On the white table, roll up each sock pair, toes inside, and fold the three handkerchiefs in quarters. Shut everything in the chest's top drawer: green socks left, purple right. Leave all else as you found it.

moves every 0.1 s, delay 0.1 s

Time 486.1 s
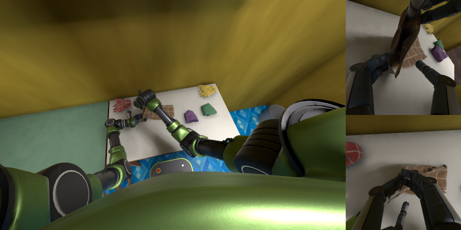C562 R451678368505589545598486517000t500494646i512505647m488504648e527644287 L448695351567545560574448457048t500533646i512468647m488467647e437650253 E489563

L499497496t500495500i500505500m500505500
L499496496t500495500i500505500m500505500
L499496496t500495500i500505500m500505500
L500497496t500495500i500505500m500506500
L500497496t500495500i500505500m500505500
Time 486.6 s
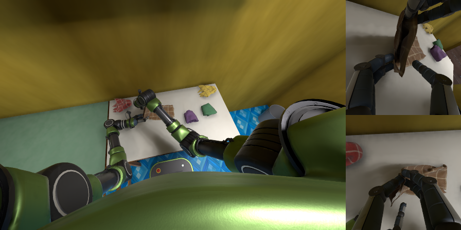C562 R451678368505589545598486517000t500494646i512505647m488504648e527644287 L448694349566545560574448457035t500526646i512474647m488474647e438650252 E489563

L500497495t500495500i500505500m500505500
L499497495t500495500i500505500m500506500
L499497496t500495500i500505500m500505500
L499498498t500495500i500505500m500506500
L499499499t500495500i500505500m500506500
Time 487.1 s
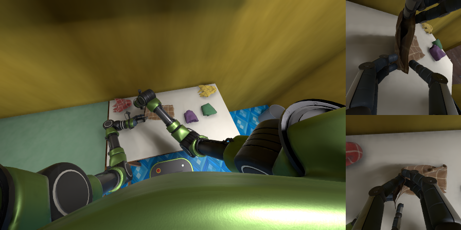C562 R451678368505589545598486517000t500494646i512505647m488504648e527644287 L447693348566545560574448457020t500519646i512481647m488482647e438650251 E489563

L498501500t500495500i500505500m500506500
L498501501t500495500i500505500m500506500
L498501501t500495500i500505500m500506500
L498501501t500495500i500506500m500506500
L498502501t500495500i500506500m500506500
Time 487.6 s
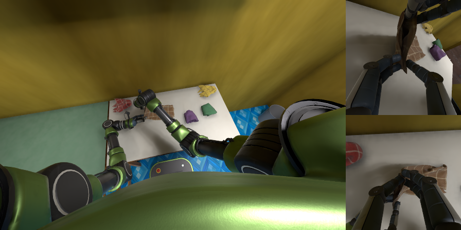C562 R451678368505589545598486517000t500494646i512505647m488504648e527644287 L446694348567545560574448457005t500511646i512488647m488490647e438650252 E489563

L498502501t500495500i500506500m500506500
L498501501t500495500i500506500m500506500
Lt500493499i500507499m500507499
Lt500497499i500505499m500504499
Lt500492496i500507497m500508496
